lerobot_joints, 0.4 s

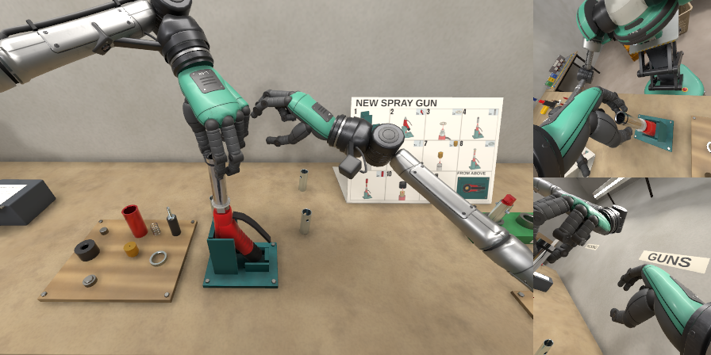R joints 65 35 -43 91 122 -26 -59, 648 3 1011, 42 76 -49, 25 43 87, 45, tips 15 17 124, 23 77 125, 6 77 125, -10 40 66, -22 39 59. L joints 118 27 -88 69 137 -105 -89, 510 79 1010, 0 0 -100, 77 63 0, 31, tips 15 -24 124, 23 -70 125, 6 -70 125, -10 -40 64, -22 -39 56. Torso joints 155. Base. Head 0 22. Camera 202 -1 1209, 81 0 -59, 0 -100 0
{"right_j1.pos": 65.5, "right_j2.pos": 34.6, "right_j3.pos": -43.4, "right_j4.pos": 91.1, "right_j5.pos": 122.5, "right_j6.pos": -25.6, "right_j7.pos": -58.8, "right_grip.pos": 47, "right_thumb_x.pos": 15.2, "right_thumb_y.pos": 16.8, "right_thumb_z.pos": 123.9, "right_index_x.pos": 23.4, "right_index_y.pos": 77.1, "right_index_z.pos": 125.1, "right_middle_x.pos": 6.0, "right_middle_y.pos": 76.9, "right_middle_z.pos": 125.0, "right_ring_x.pos": -10.2, "right_ring_y.pos": 40.0, "right_ring_z.pos": 65.7, "right_little_x.pos": -21.7, "right_little_y.pos": 39.3, "right_little_z.pos": 59.4, "left_j1.pos": 118.2, "left_j2.pos": 27.4, "left_j3.pos": -88.1, "left_j4.pos": 68.6, "left_j5.pos": 136.9, "left_j6.pos": -104.6, "left_j7.pos": -89.2, "left_grip.pos": 32, "left_thumb_x.pos": 14.9, "left_thumb_y.pos": -24.2, "left_thumb_z.pos": 123.9, "left_index_x.pos": 23.5, "left_index_y.pos": -70.3, "left_index_z.pos": 125.0, "left_middle_x.pos": 6.1, "left_middle_y.pos": -69.8, "left_middle_z.pos": 125.0, "left_ring_x.pos": -9.9, "left_ring_y.pos": -40.0, "left_ring_z.pos": 64.2, "left_little_x.pos": -21.5, "left_little_y.pos": -38.6, "left_little_z.pos": 56.4, "t1.pos": 155.0, "forward.pos": 0.0, "left.pos": 0.0, "turn_left.pos": 0.0, "pan.pos": 0.0, "tilt.pos": 22.3}

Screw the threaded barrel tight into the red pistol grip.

{"right_j1.pos": 65.8, "right_j2.pos": 34.8, "right_j3.pos": -43.5, "right_j4.pos": 91.3, "right_j5.pos": 122.4, "right_j6.pos": -25.5, "right_j7.pos": -58.4, "right_grip.pos": 47, "right_thumb_x.pos": 15.3, "right_thumb_y.pos": 16.5, "right_thumb_z.pos": 124.0, "right_index_x.pos": 23.8, "right_index_y.pos": 77.0, "right_index_z.pos": 125.2, "right_middle_x.pos": 6.0, "right_middle_y.pos": 77.3, "right_middle_z.pos": 125.1, "right_ring_x.pos": -10.3, "right_ring_y.pos": 40.0, "right_ring_z.pos": 66.3, "right_little_x.pos": -20.7, "right_little_y.pos": 38.8, "right_little_z.pos": 59.6, "left_j1.pos": 123.8, "left_j2.pos": 43.1, "left_j3.pos": -92.7, "left_j4.pos": 89.7, "left_j5.pos": 132.2, "left_j6.pos": -76.4, "left_j7.pos": -50.6, "left_grip.pos": 32, "left_thumb_x.pos": 15.2, "left_thumb_y.pos": -24.4, "left_thumb_z.pos": 123.9, "left_index_x.pos": 23.4, "left_index_y.pos": -70.6, "left_index_z.pos": 124.9, "left_middle_x.pos": 6.1, "left_middle_y.pos": -70.4, "left_middle_z.pos": 124.8, "left_ring_x.pos": -9.9, "left_ring_y.pos": -40.0, "left_ring_z.pos": 65.8, "left_little_x.pos": -21.3, "left_little_y.pos": -39.0, "left_little_z.pos": 58.7, "t1.pos": 153.5, "forward.pos": -0.2, "left.pos": 0.1, "turn_left.pos": 0.0, "pan.pos": 0.0, "tilt.pos": 22.2}
